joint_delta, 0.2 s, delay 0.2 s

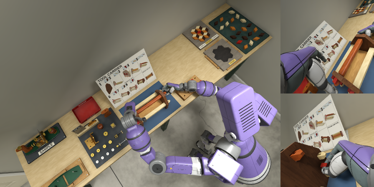R joints 49 31 -26 107 42 -39 72, 586 -57 59, 23 88 -42, 96 -27 -3, 3, tips 16 33 124, 16 57 125, 6 45 63, -10 44 56. L joints 112 39 -48 71 83 -87 -18, 633 216 243, 0 0 -100, -71 70 0, 60, tips 15 4 124, 15 -98 125, 6 -43 74, -10 -40 66. Torso joints 390. Base. Camera 342 384 1349, 28 -24 -93, -79 -61 -8

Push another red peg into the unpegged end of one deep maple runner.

R505498495502483479503497t501516494i502484494m500500500r500500500 L500500500499500500499500t500500500m500500500r500500500
